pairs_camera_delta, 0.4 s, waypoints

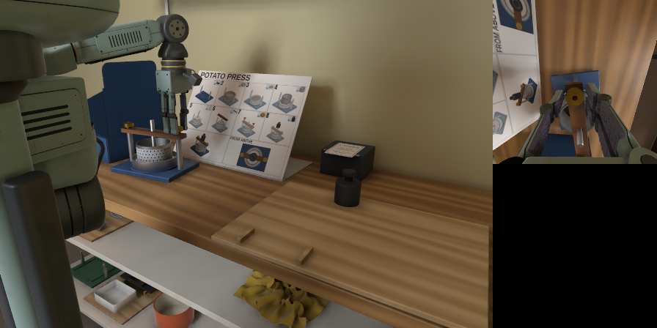R -189 -106 962, 0 94 33, -53 28 -80, 38. Base. Camera 356, 0 -94 -33

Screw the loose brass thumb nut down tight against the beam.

position x=+0 y=+1 z=+1 rotation rx=-0.2 ry=-53.8 rz=-18.6 | base forward=+0 left=+0 turn_left=+0.0
